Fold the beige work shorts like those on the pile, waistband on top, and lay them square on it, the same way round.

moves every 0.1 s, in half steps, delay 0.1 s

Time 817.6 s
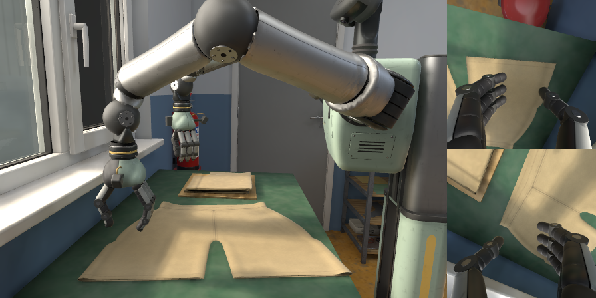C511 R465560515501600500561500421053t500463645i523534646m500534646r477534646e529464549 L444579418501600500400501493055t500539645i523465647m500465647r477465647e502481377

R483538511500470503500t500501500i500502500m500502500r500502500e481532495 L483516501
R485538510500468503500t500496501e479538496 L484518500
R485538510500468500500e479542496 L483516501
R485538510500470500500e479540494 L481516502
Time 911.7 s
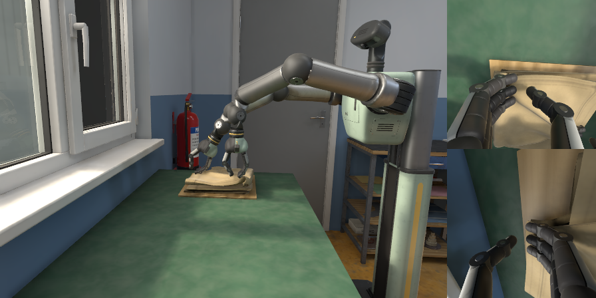C511 R469592604447585505585553493015t500483645i523516647m500516646r477516647e567502637 L513586561500600500400500508015t500517645i523484646m500484646r477484647e561485510

R503500497
R505500496
R505500496
R503502495
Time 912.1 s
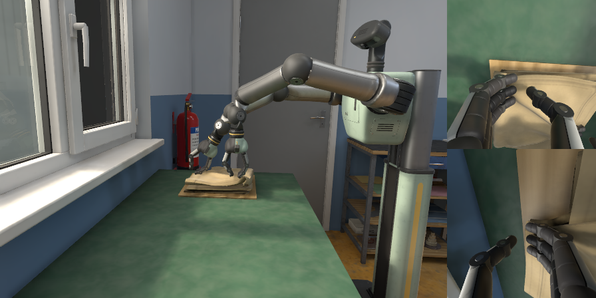C511 R469592603447585505585553493015t500483645i523516647m500516646r477516647e567503636 L513587561500600500400500508015t500517645i523484646m500484646r477484647e561485510

R503500495
R503500495
R505500493
R505500493
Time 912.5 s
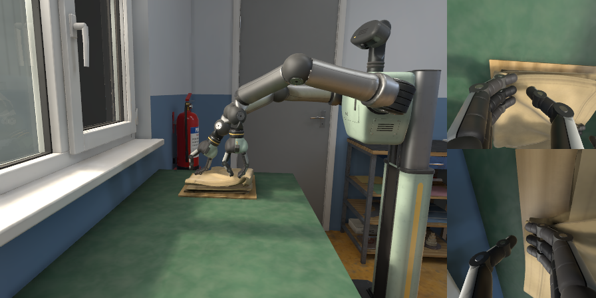C511 R469593602447585505585553493015t500483645i523515646m500516646r477515647e567503635 L513587561500600500400500508015t500517645i523484646m500484646r477484647e561485510

R503498495r500501500
R503500495
R502500496i500502501
Ri500503501
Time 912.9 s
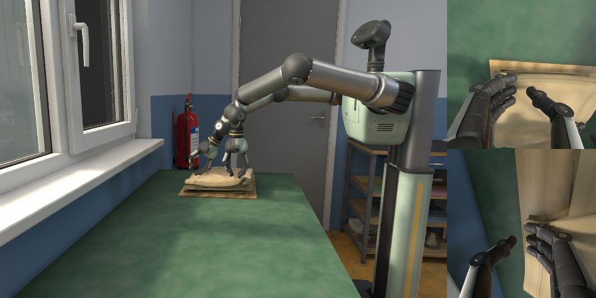C511 R469593601447585505585553493015t500483645i523514646m500516646r477515646e567504634 L513587561500600500400500508015t500517645i523484646m500484646r477484647e561485510

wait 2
Rm500501501r500502501
R504502502
hold
R503502500
